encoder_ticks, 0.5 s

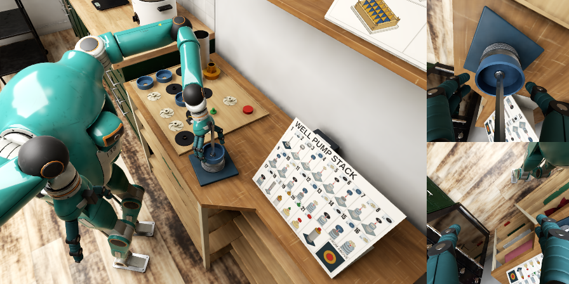R joints -12 104 60 126 -56 109 139, 254 -360 1135, 0 -1 -100, 0 100 -1, 126, tips 0 -75 146, 12 74 147, -12 74 147. L joints 98 54 -89 113 -105 59 139, 478 67 907, 28 -20 -94, 58 81 0, 96, tips 0 57 146, 12 -56 147, -12 -56 147. Torso joints 468. Base. Camera 558 -613 1730, -7 66 -75, 99 10 -1
1912,3234,2729,3481,1406,3283,3625,126,0,-75,146,12,74,147,-12,74,147,3168,2668,1032,3330,855,2721,3631,96,0,57,146,12,-56,147,-12,-56,147,468,0,0,2048

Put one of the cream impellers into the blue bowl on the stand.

1912,3234,2729,3481,1406,3283,3625,126,0,-75,146,12,74,147,-12,74,147,3180,2675,1042,3333,874,2732,3623,96,0,57,146,12,-56,147,-12,-56,147,468,0,0,2048
